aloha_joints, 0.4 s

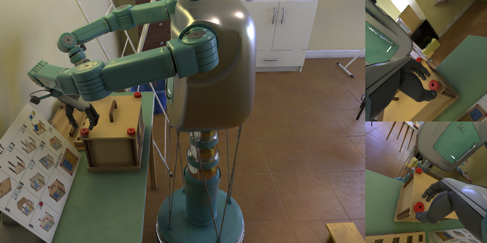R joints 81 24 -89 66 115 -94 -111, 450 -135 955, 0 0 -100, -88 47 0, 41, tips 15 19 124, 24 75 125, 7 74 125. L joints 84 13 -95 58 109 -107 -138, 451 132 954, -1 0 -100, 100 -8 -1, 41, tips 16 -19 124, 24 -74 125, 6 -75 125. Torso joints 368. Base. Camera 123 1048 1597, -3 -82 -57, -100 4 -1
[1.459, 0.233, -1.651, 1.011, 1.900, -1.863, -2.409, 0.42, 0.016, -0.019, 0.124, 0.024, -0.074, 0.125, 0.006, -0.075, 0.125, 1.409, 0.415, -1.546, 1.149, 2.001, -1.641, -1.933, 0.43, 0.015, 0.019, 0.124, 0.024, 0.075, 0.125, 0.007, 0.074, 0.125, 0.368, 0.000, 0.000, 0.000]

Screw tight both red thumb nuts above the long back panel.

[1.441, 0.224, -1.655, 0.987, 1.884, -1.852, -2.429, 0.42, 0.015, -0.019, 0.124, 0.024, -0.074, 0.125, 0.006, -0.075, 0.125, 1.389, 0.402, -1.549, 1.121, 1.989, -1.632, -1.953, 0.42, 0.015, 0.019, 0.124, 0.024, 0.075, 0.125, 0.007, 0.074, 0.125, 0.368, 0.000, 0.000, 0.000]
